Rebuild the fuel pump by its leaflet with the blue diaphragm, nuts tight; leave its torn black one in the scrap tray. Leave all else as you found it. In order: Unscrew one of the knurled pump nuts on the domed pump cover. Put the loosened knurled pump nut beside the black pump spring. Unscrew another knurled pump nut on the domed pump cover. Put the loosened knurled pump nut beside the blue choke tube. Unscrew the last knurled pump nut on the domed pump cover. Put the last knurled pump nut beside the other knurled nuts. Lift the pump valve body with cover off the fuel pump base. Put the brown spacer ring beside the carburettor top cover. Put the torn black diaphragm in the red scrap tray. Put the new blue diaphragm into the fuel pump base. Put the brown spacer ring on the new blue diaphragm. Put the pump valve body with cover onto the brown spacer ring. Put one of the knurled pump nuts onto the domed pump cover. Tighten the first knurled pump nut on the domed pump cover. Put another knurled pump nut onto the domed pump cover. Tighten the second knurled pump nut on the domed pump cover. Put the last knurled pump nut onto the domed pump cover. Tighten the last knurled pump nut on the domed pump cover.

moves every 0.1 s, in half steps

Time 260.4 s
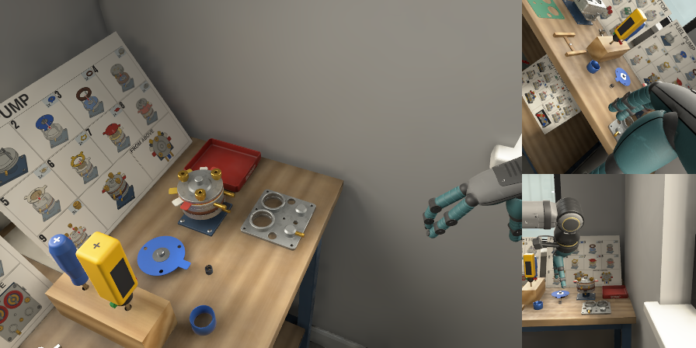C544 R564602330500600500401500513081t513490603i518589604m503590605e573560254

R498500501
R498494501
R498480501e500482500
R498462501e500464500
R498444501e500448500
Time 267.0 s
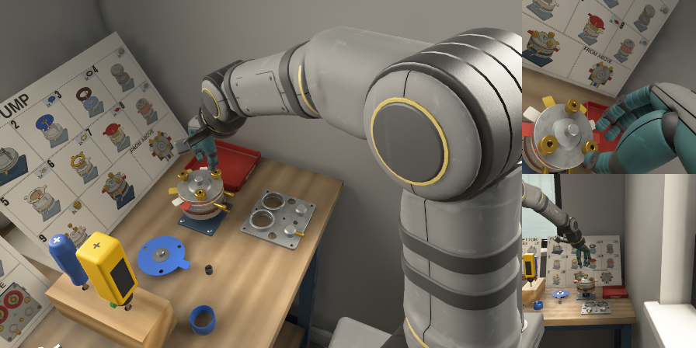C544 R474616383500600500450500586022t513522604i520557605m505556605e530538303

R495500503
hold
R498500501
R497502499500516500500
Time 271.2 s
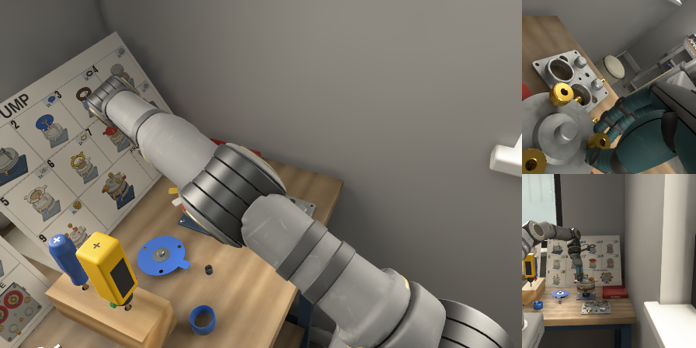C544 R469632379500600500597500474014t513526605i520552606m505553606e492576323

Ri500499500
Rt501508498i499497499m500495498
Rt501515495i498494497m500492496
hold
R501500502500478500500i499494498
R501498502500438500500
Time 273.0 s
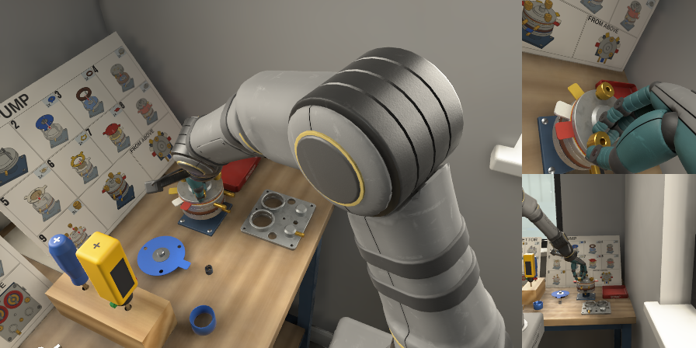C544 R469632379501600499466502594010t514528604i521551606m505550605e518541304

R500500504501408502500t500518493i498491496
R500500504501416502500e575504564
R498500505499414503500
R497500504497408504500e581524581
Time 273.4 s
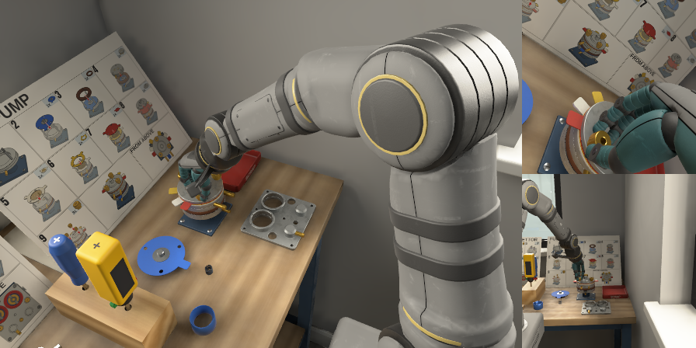C544 R469633379502600501426501567010t515528604i521551605m505551605e530541313

R497498504495400504500t497517494
R497496504496388506500
R497496504496378506500
R498496505496370506500
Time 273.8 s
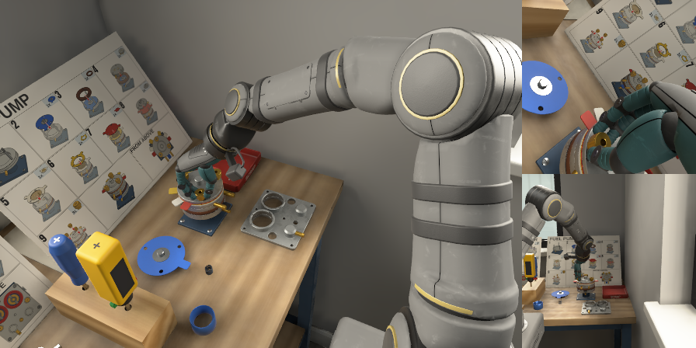C544 R469632379502600501401502511011t512527604i521550605m505551605e542547327

R498496505497366504500
R498498505497366504500
R497498504496366502500
R499498503496366502500t500519493i498493498
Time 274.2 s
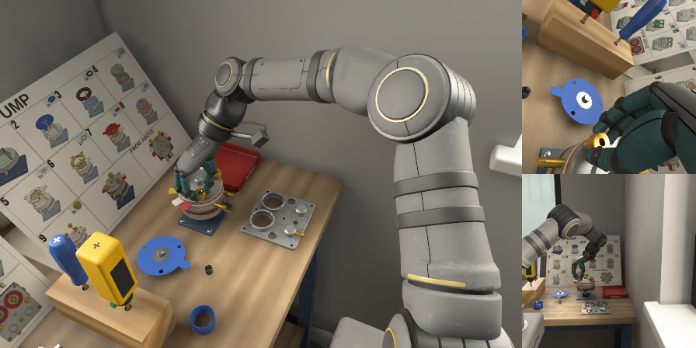C544 R469632379500600501420501440011t513527605i521550605m505551605e541562342

R499500503498366501500
R499500503498366501500
R498500501497380499500
R498500501496418497500i498490496
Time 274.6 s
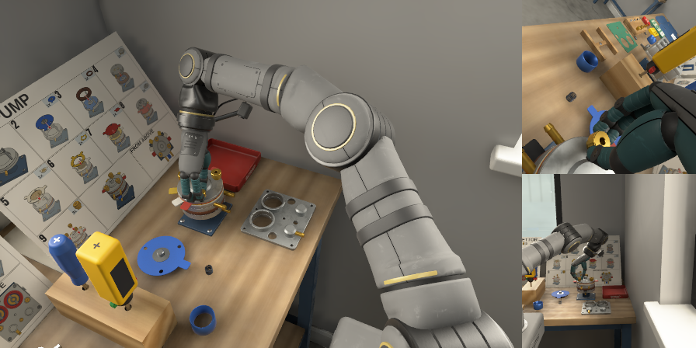C544 R469632379499600501480501402011t513528604i520551605m505551605e525577348

hold
R500500500497486499500
hold
hold
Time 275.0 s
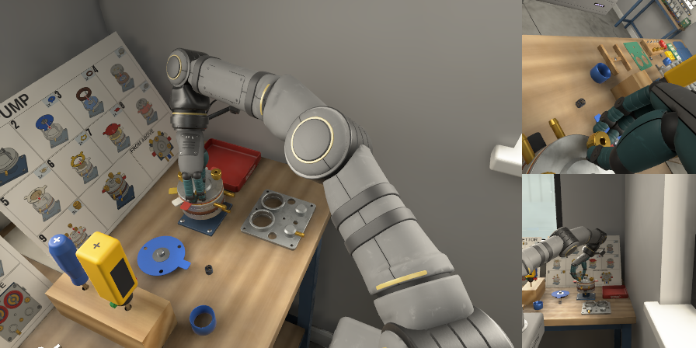C544 R469632379500600501491501400011t513528604i520551605m505551605e519581347

R500500500497504499500t499516494i498491497
R500498500497512499500t500507498i499496499m500496499
R500498500498538501500t500499500i500501500m500501500
R500498500500566500500i500501500
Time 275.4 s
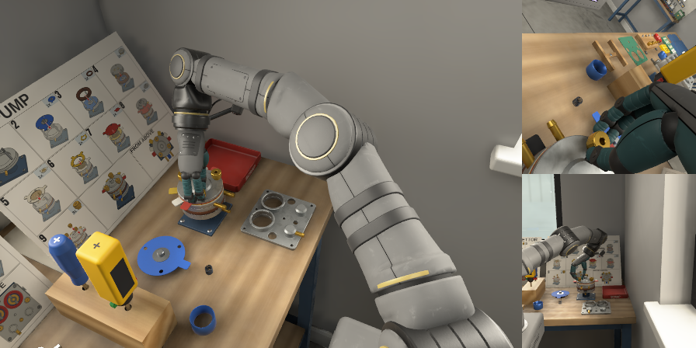C544 R469632379500600501482501402014t513526605i521552605m505552606e521580347

R500498500500600500500t500499500i500502500m500502500
R500498500498626501500t500498500i500502500m500502500
R500498500498642501500t500497500i500503500m500503500e613404462
R502498499496650502500
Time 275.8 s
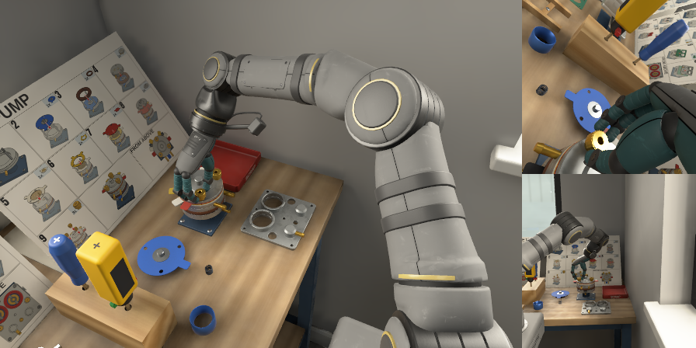C544 R468632379501600501424501434019t513523605i521555605m505555606e536568345

R502496499498652501500i500501500
R503498501498652501500
R503500501498652501500
R503502501498648501500
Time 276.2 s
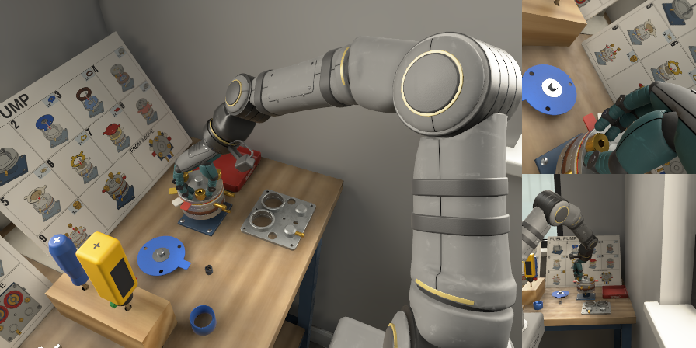C544 R469632379501600500401501512021t513522605i521556605m505556606e544551332

R503500501500630500500
R502498504503610501500
R500496504503592501500e428468419
R500496504503584501500m500501500
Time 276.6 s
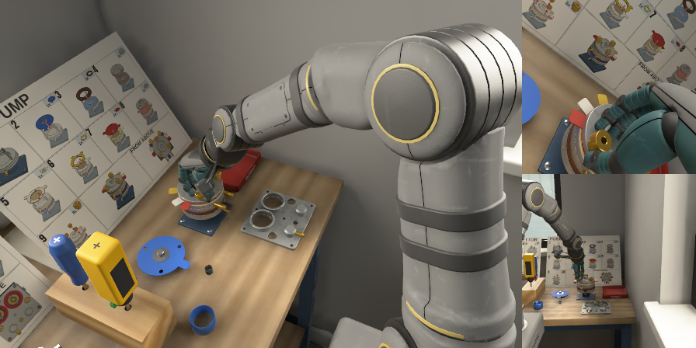C544 R469633379501600500426501568021t513522605i521556605m505555605e533542316

R499496503501582502500e431490435
R498496501501582502500
R502496504502582499500
R503496507502596499500e433512457
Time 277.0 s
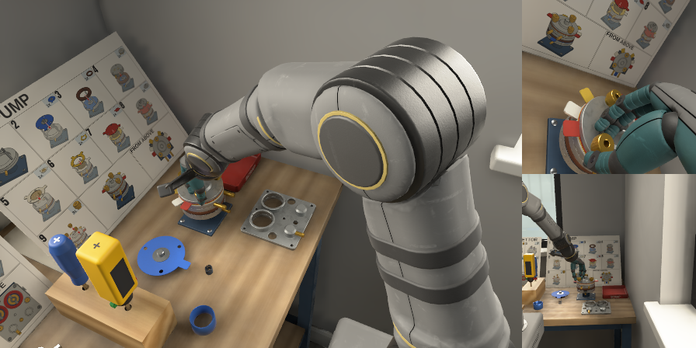C544 R468632378500600499462501592021t513522605i521556605m507556605e522541306

R507498510502618499500
R507500510504638498500m498501500
R504502509503648496500
R499498503503652496500
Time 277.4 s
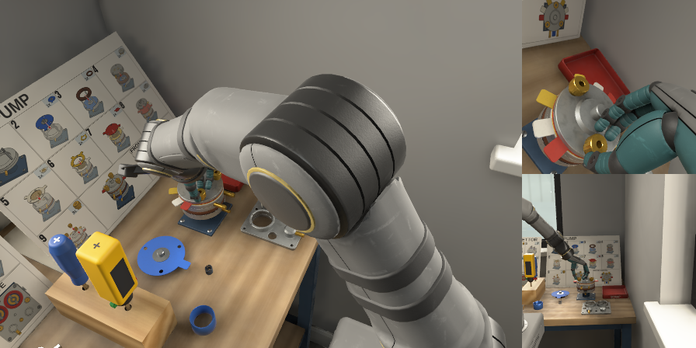C544 R469632380499600500534501594022t513521605i521555605m505557605e510545303

R497500499501652497500i499501500
R498502496499652498500
R498504496499650498500t501502500
R497506495497650499500
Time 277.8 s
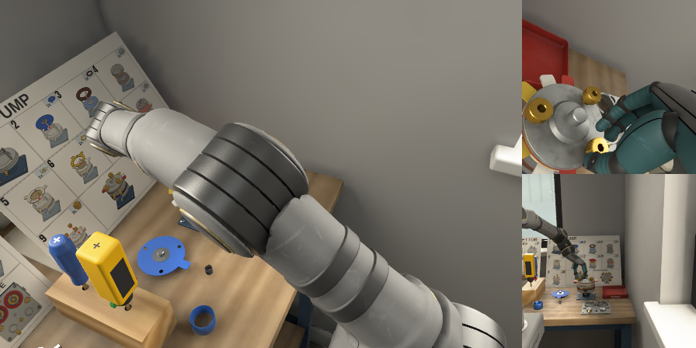C544 R469631380500600501593500537022t513522605i520556605m505557605e495559309

R498506496498648501500
R500506496496620500500
R500506496496576500500
hold
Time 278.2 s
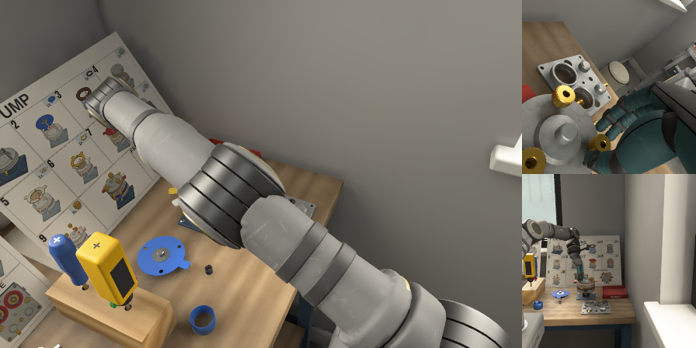C544 R469632380501600501597500477021t513523605i520556605m505557605e491575322

hold
hold
hold
hold
Rt500501500
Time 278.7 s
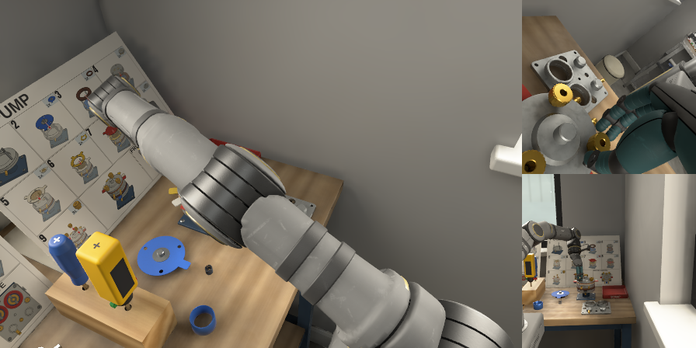C544 R469632379500600500597500474021t513523605i520556605m505557605e492576323

Rt500506500i500495500m501495500
hold
Rt499506500i500495500m500495500
Rt499500499i500495500m500497500
Rt500506498i500498499m500498499
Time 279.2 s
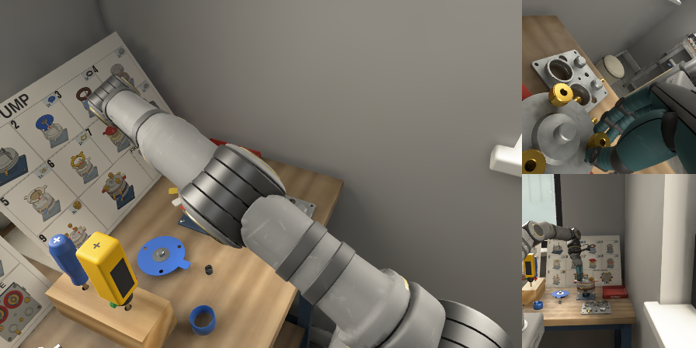C544 R469632379500600500597500474014t513525605i520551606m506552606e492576323

Rt501513496i499496498m500495498
Rt502519494i499494498m499493497
Ri499493498m499493497
R501498502500474500500m499492497
R503498501500434500500i499492497
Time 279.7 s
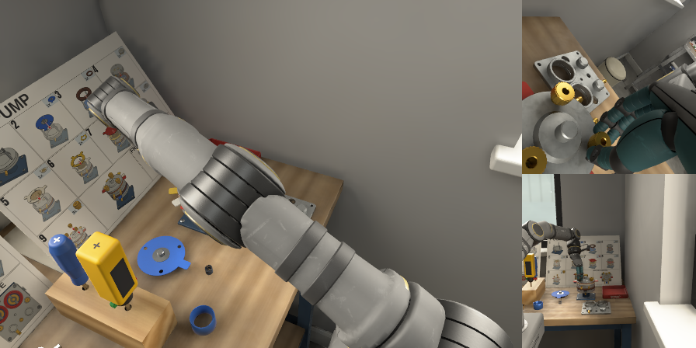C544 R469632379500600500598500480011t513528605i520551605m505552605e491576323

R503498501500396500500
R502498499500376500500t501517494e524396415
R503496501500368500500
R503496501500366500500
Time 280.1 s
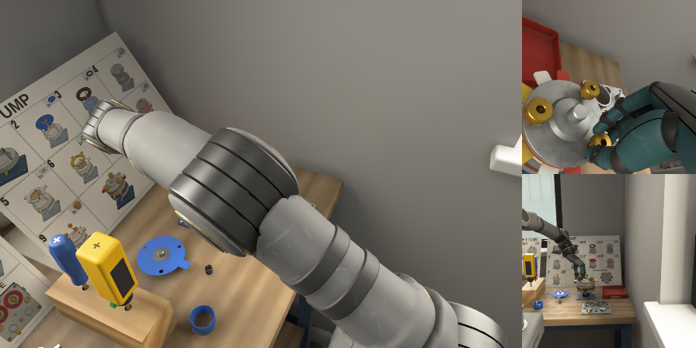C544 R469632379500600500589500545011t514527605i520550605m504551605e494561311

R503498501500364500500
R503498501500364500500
R503498501500364500500
R503498501500366500500
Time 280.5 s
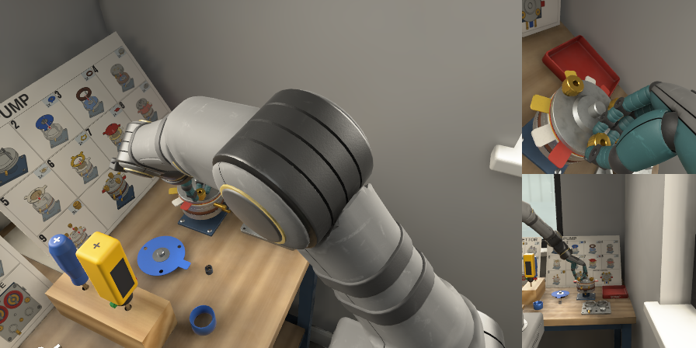C544 R469632379500600500534500594011t515527605i520550605m504550605e505548303

R503498501500370500500
R503500501498374501500t499518494i498495498m501494497
R501500502499384503500
R502500504499396503500
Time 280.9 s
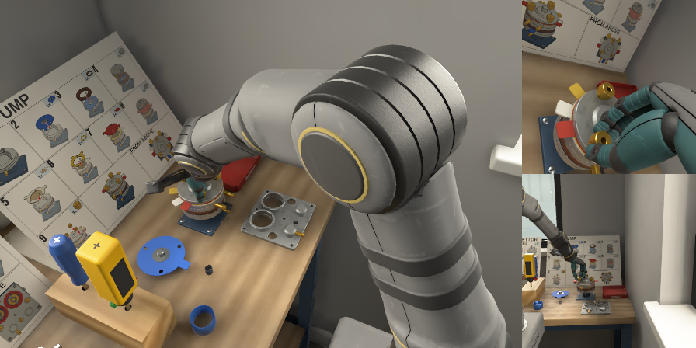C544 R469632379501600499465501594010t515529605i520552605m505551605e518541304

R500500504501408502500t498516494i499492497
R500500504501414502500e574504562
R498500505499414503500
R498498505497408504500
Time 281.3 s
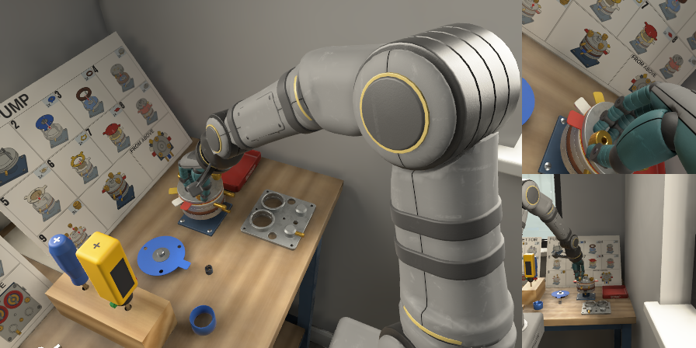C544 R469632379502600500425501566011t514529604i521551605m505552605e530541313

R498496505497400504500
R498496505498386505500e577556596
R497496504498376505500
R497496504496368506500
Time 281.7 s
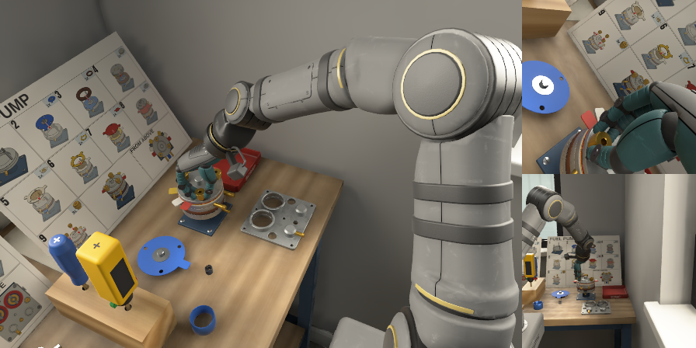C544 R469632379502600501400502509011t513528605i521550604m506552605e542548328

R497496504495366504500
R497496504497366504500
R497498504497366504500
R499498503498366501500
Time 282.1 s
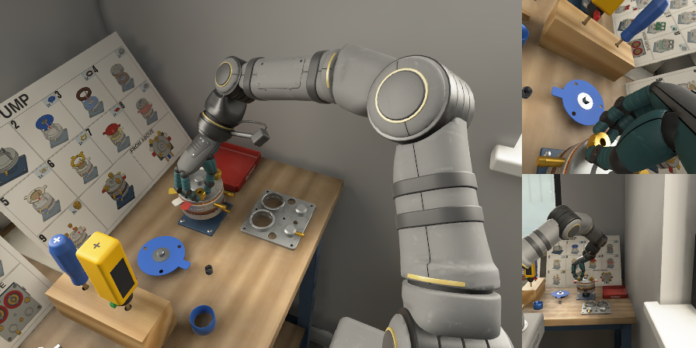C544 R469632379500600501421501438011t514527605i521550604m506551605e541563342

R499500503498366501500
R498500501497366499500
R498500501497382499500
R500500500497420499500
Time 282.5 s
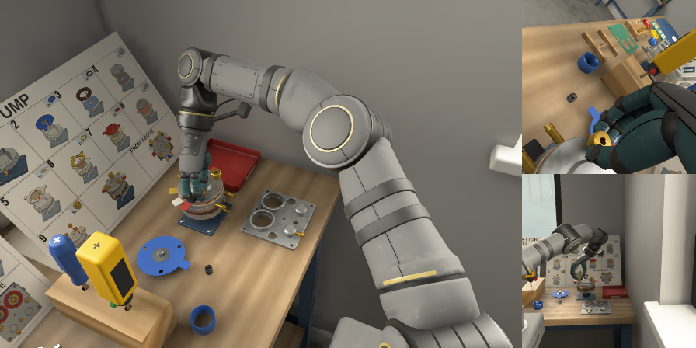C544 R469632379500600501481501402011t514528605i521551605m506552605e525578348

hold
hold
hold
hold
R500498500497506499500t498514495i498494498m500494497
